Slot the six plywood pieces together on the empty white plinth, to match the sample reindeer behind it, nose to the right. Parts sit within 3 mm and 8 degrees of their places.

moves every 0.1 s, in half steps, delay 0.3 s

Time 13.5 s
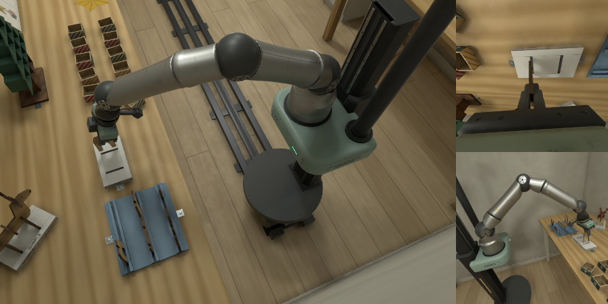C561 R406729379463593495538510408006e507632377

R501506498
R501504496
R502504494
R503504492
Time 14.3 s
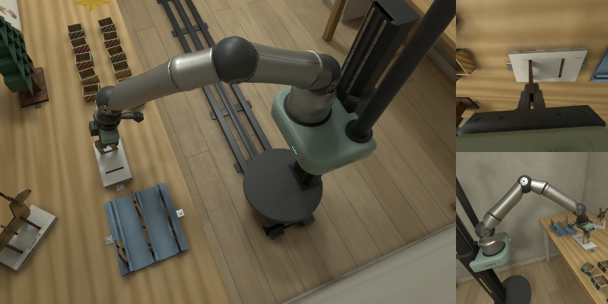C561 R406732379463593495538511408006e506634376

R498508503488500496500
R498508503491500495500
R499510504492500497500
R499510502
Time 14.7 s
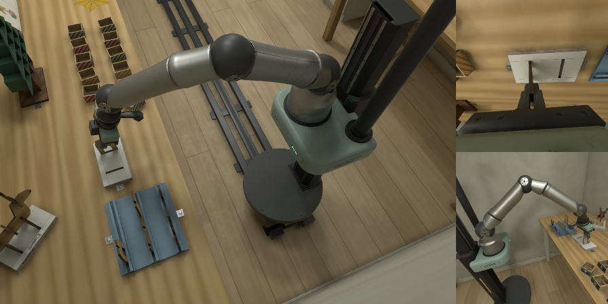C561 R406733380465593491539505408006e504634380

hold
R500502500
R500502500498500499500
hold
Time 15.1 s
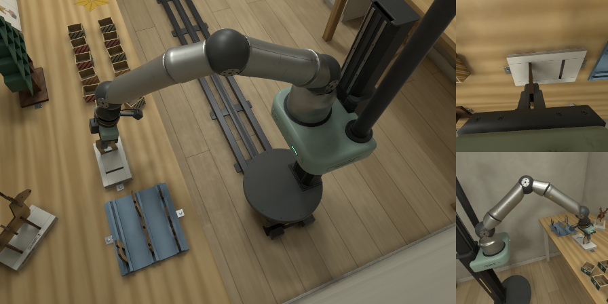C561 R405735380467593487539500408006e502634382

hold
R500502500500498500518
hold
R500502500500500500500
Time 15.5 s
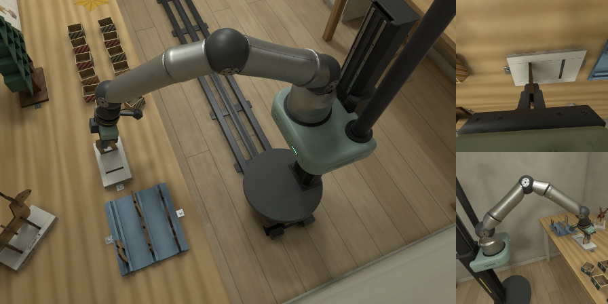C561 R405735380467593486539500408006e502634383

hold
hold
hold
hold
hold
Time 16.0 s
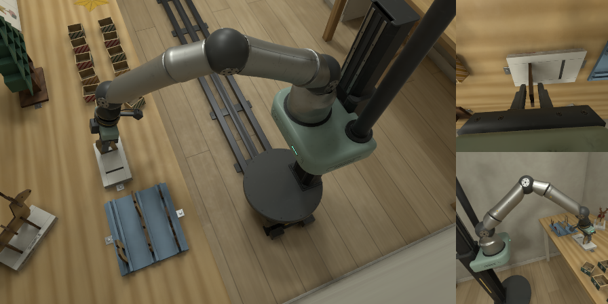C561 R405735380467593486539500408024e502634383

R499500502
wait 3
R500490500
R500478500
R500460500e513486493
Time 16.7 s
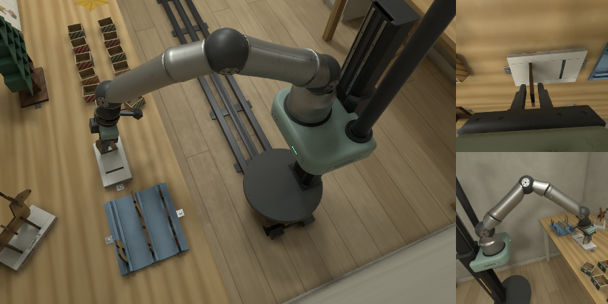C561 R405735380467593486539500408024e502634383

R500444500500498500500
R501438493500492500500
R504442488500486500500
R508456473500478500500
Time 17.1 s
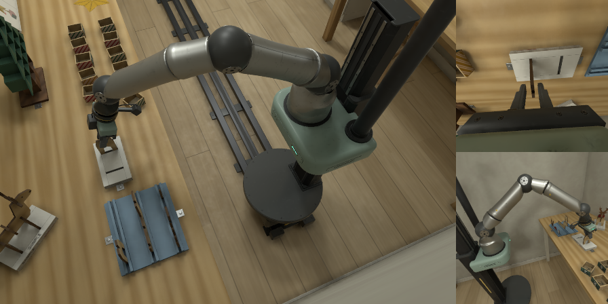C561 R405727380467593486540500408024e505631383

R512470456500472500500
R517482437500468500500
R525488420500464500500
R529490408500464500500
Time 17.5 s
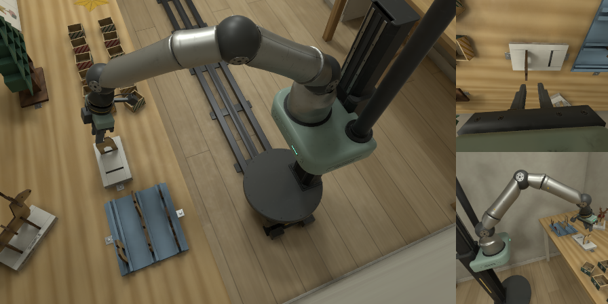C561 R407717376469593481551500414024e507627384

R530494401500466500500e511504473
R529498398500470500500e510508467
R531500397500470500500e508510471
R531500397498470499500e505514471
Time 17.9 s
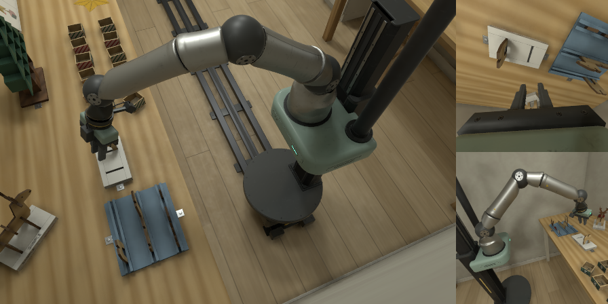C561 R413715355476593473574500433024e511626381

R531504397498472499500
R531506397500470500500
R532506398499470502500
R531510400499468502500
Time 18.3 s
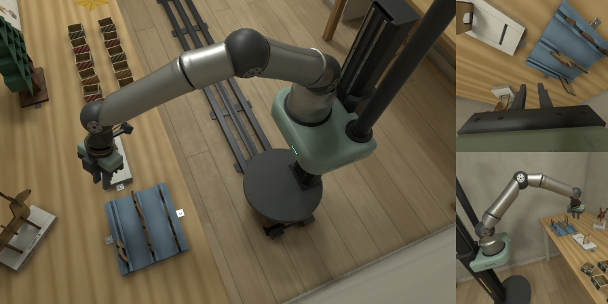C561 R419715334482593469586500449024e512628375

R529510406500466500500
R526514416498466499500
R523516429498466499500
R517516450500468500500
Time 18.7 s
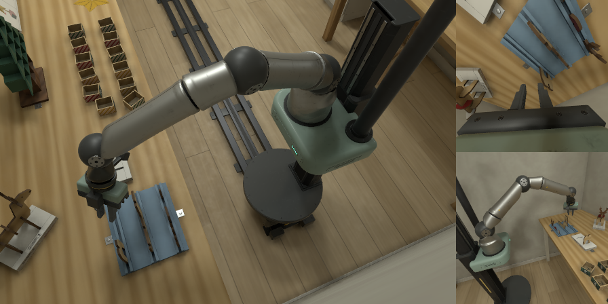C561 R427717309491593465597500475024e511635367

R513516464499472502500
R508510481497482500500
R502506491498490499500
R500504497500494500500
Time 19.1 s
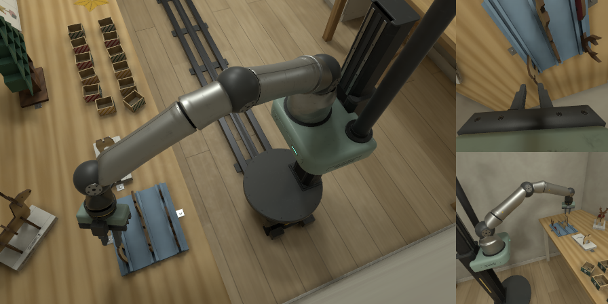C561 R432720297500593464600500499024e507644363

hold
hold
hold
R500500500500496500500
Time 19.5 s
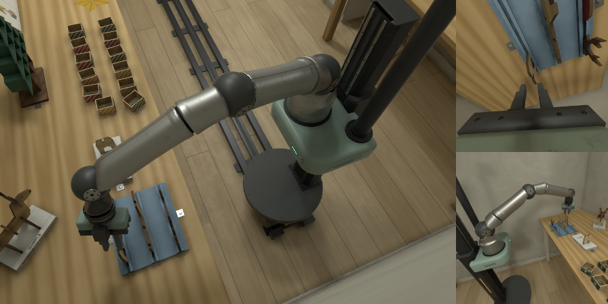C561 R432721296502593463600500505024e506646363

R503502500500490500500
R503508500500482500500
R503512500500476500500
R502516501500470500500
R502520501500468500500
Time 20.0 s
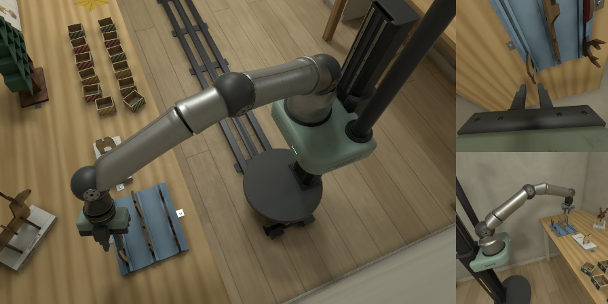C561 R432722296504593464599500510024e505648364

R503532500500474500500
R502540501500482500500
R502540501500490500500
R500536500e499518492
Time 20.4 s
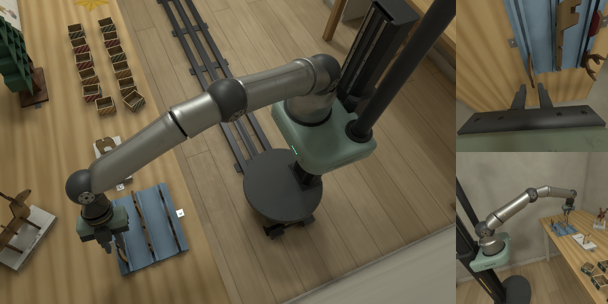C561 R433725296511593465595500530024e502654364

R500526500
R501514498
hold
R500500500
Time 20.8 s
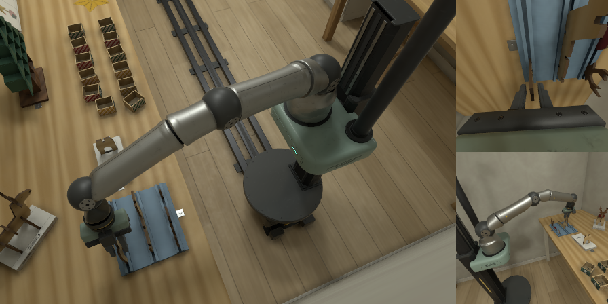C561 R433733296514593466592500538024e500660363

R500500500500500500476
hold
hold
hold
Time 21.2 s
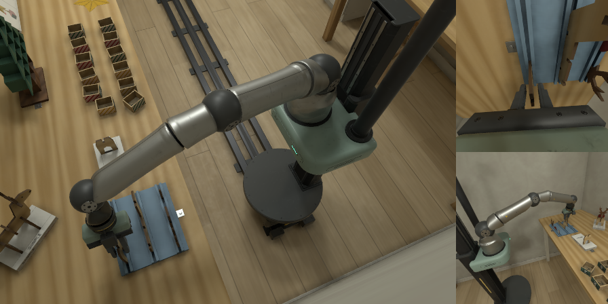C561 R433735296514593466592500538024e500661363

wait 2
R500494500
R500488500
R499478502500502500500
R499470502500506500500
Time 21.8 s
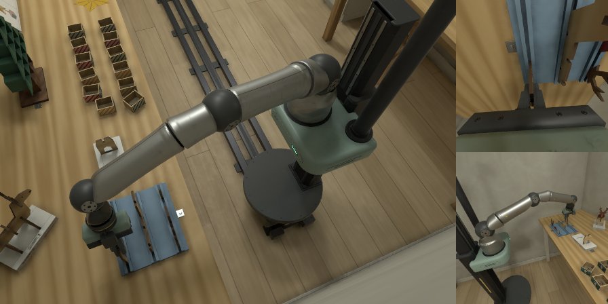C561 R433735296514593466592500538006e500661363

R498464506499514502500
R496464512499522502500
R491466521500530503500
R488472528500536503500
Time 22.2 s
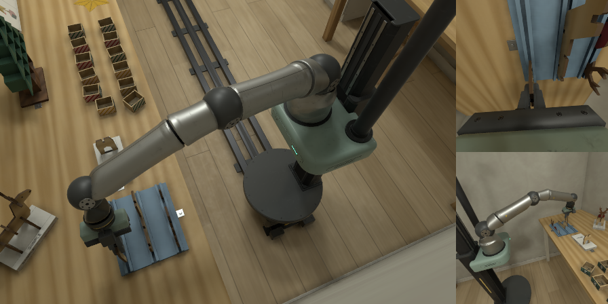C561 R433730296513593466594500535006e501655364

R486474540500538503500
R485478552500538503500
R481480559500536503500
R479482565502536501500
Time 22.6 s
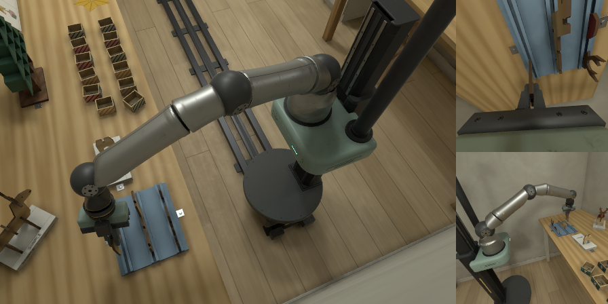C561 R431723301504593463599502515006e505645365

R477486574502538501500e522464515
R478490577500538503500
R478492579500538503500
R477496581502538501500
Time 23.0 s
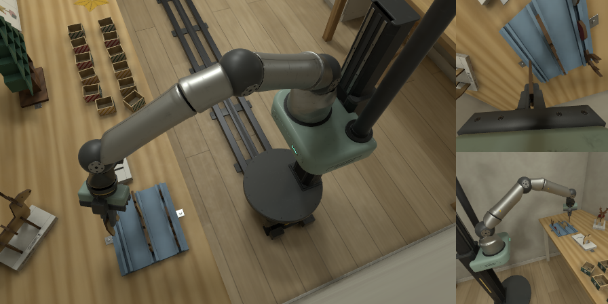C561 R426718316490593465598504482006e511632370

R478500579502536501500
R479504578503536502500
R478506577503538502500
R480508571503538502500e507496495
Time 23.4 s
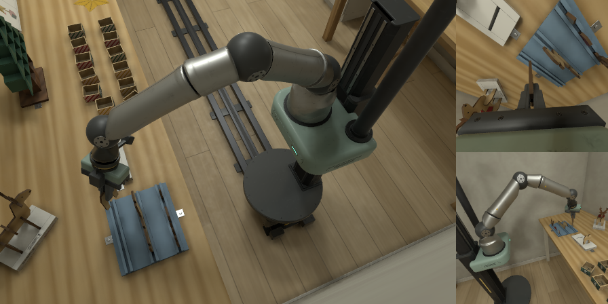C561 R422717331480593469590505457006e513627374

R482514565502538501500e506502489
R485518557502538501500
R487520548503536502500
R490520538503536502500
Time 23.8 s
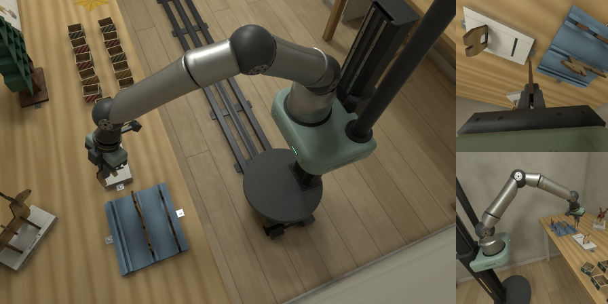C561 R417718348470593478574508433006e515625375

R492522529502532501500
R495520519502526501500
R497512510502518501500
R499508504503510500500
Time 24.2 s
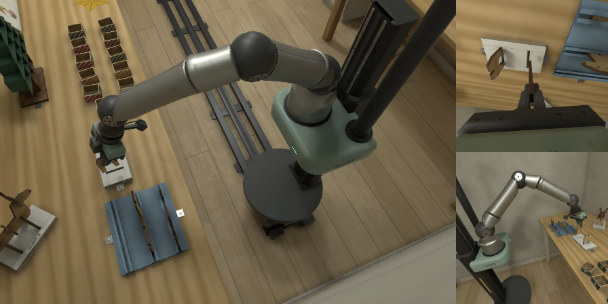C561 R414723360464593490549510414006e515628370

hold
hold
hold
R501512498
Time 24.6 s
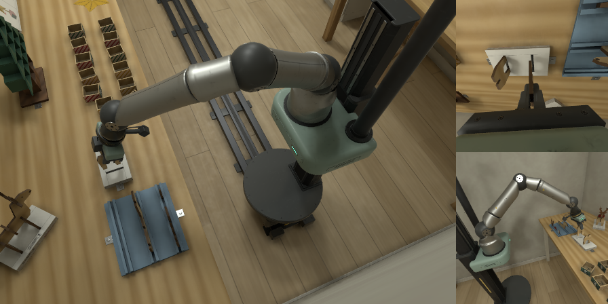C561 R413726362463593495539511408006e515630367

R501524498498500499500
R501528498
R500524500
R498518499
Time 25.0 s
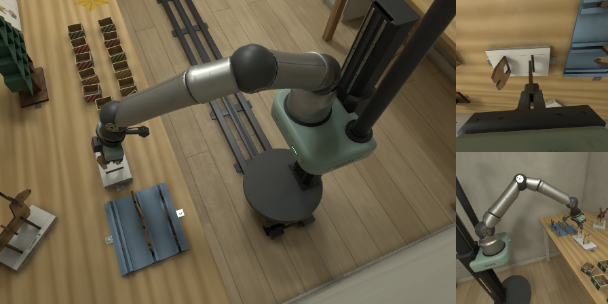C561 R413727362463593495539511408006e515631367

R498510499
R501504498
R502504497
R502504494
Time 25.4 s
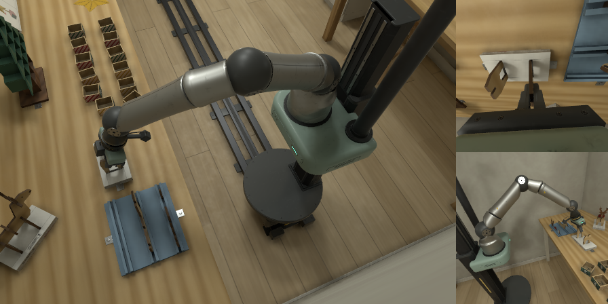C561 R413732362463593495539510408006e513633367

R503504492
R503504492498500499500
R502504494496500499500
R501504498492500497500
